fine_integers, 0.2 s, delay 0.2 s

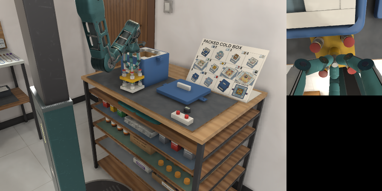R 380 193 1015, 0 -1 -100, -42 -91 0, 8, tips 0 -11 152, 11 6 152, -12 7 152. Base. Camera -265 -881 1438, 50 75 -44, 83 -56 0
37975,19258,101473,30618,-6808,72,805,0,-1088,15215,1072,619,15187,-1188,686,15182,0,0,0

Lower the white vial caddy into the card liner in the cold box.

36051,23118,107817,30728,-6603,30,929,0,931,13997,-1334,-785,13377,1216,-716,13375,-6,0,1
